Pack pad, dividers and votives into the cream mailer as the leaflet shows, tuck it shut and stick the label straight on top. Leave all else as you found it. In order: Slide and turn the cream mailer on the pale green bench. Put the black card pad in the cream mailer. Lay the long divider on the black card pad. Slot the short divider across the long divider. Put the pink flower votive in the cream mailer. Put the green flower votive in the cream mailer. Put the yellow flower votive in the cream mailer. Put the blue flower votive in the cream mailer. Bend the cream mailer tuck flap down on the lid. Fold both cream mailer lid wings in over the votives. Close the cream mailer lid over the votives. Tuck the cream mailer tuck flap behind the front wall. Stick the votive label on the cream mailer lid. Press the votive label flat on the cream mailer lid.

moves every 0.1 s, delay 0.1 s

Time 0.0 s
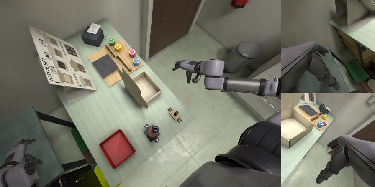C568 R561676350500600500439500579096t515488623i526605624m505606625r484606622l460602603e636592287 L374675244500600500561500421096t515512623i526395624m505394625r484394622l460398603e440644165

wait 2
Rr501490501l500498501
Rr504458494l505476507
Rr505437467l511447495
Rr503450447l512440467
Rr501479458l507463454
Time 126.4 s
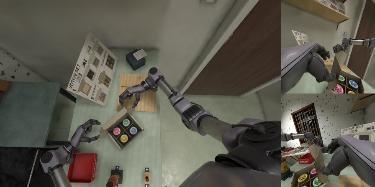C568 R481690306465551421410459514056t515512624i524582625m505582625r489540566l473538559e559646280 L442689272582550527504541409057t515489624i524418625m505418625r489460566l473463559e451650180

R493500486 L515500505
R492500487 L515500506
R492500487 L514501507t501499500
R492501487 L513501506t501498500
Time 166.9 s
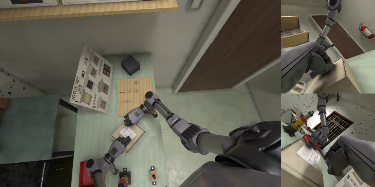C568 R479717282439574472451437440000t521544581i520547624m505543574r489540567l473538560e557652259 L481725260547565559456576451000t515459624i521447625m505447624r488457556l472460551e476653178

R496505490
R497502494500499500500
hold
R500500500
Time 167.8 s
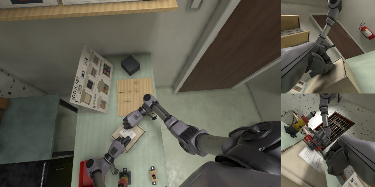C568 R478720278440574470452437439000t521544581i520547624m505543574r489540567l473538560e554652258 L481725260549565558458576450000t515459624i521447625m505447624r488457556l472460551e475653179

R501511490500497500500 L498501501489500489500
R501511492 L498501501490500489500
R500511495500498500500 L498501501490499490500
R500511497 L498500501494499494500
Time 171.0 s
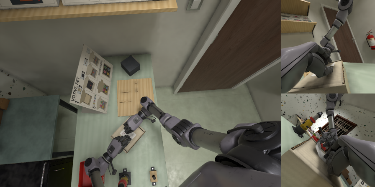C568 R478729273441573466457436437000t521544581i521551626m505543574r489540567l473538560e547650265 L481725259563563545475572435015t514468624i522439626m505439625r489460566l473462559e473653180

Ri499482492 L500500493
L500500493
L500500493
Ri499482492 L499499492
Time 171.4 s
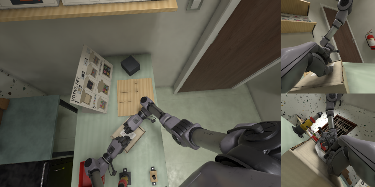C568 R478729273441573466457436437000t521544581i521550625m505543574r489540567l473538560e547650265 L481725258563563545475572435014t515467624i522439626m505439625r489460566l473462559e473653179

Ri498481491 L499499491t502500500
L500500493t498501500
L500500495t497502500
hold
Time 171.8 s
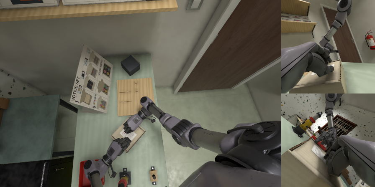C568 R478729273441573466457436437000t521544581i520548625m505543574r489540567l473538560e547650265 L481725256563563545475571434013t517466624i522439626m505439625r489460566l473462559e473653177

L500500498
hold
hold
R501504498i499482491 L494494498
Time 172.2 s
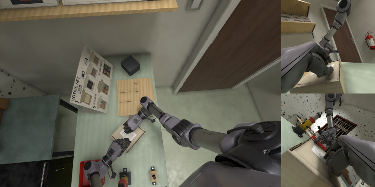C568 R478729273441573466457436437000t521544581i520548625m505543574r489540567l473538560e547650265 L481725255563563545475571435015t515468624i522439626m505439625r489460566l473462559e473653177

R501499498 L487487496t500501500i500498499m500498500
R502494498i499482491 L482482494t500505500i501494499m500495500
R506492500501499500500i499485492 L482479496t500508500i501491500m500492500
R515494498501495500500 L481477496t500510500i501490500m500490500
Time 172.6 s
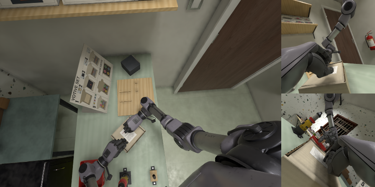C568 R478727273442574466456437436000t521543580i519536619m505543574r489540567l473538560e549651261 L475719253563564544475571434021t515471624i522435625m505435625r489460566l473462559e473652172

R523499495500491500500i500503502 L480476495t500511500i501490500m500489500
R519505496500493500500i500506503 L480475494t500510500i501491500m500490500
R509508498i500505503 L481476494
R501509499i500502501 L480476495
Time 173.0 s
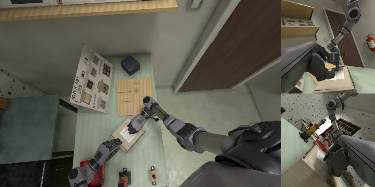C568 R485727271445574462462437433000t521543581i520541622m505543574r489540567l473538560e552651261 L468710251563564544475571434044t515482624i523424625m505423625r489460566l473462559e470651165

R499509500i500502501 L482479495
Ri500504502 L489486497
Ri500503501 L494494498
R498498497
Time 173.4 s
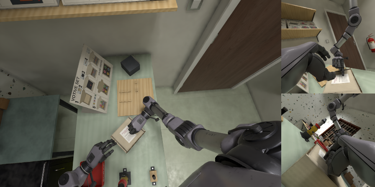C568 R486729272445574461462437433000t521544581i520547624m505543574r489540567l473538560e551651264 L461701249563563544475571434050t515485624i523421625m505420625r489460566l473462559e465650159

R497491494500499500500i500502501
R492491481500497500500
R488496472500496500500i500501500
R490503477500497500500i500499500
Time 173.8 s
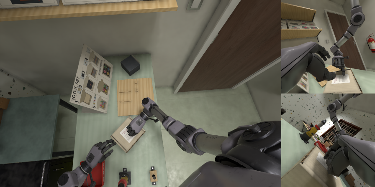C568 R484726267446574460464437431000t521544581i520548625m505543574r489540567l473538560e552651259 L461701249563563545475571434050t515485624i523421625m505420625r489460566l473462559e465650159

R496507491
R500509500
R501509500
R500506500i500499500
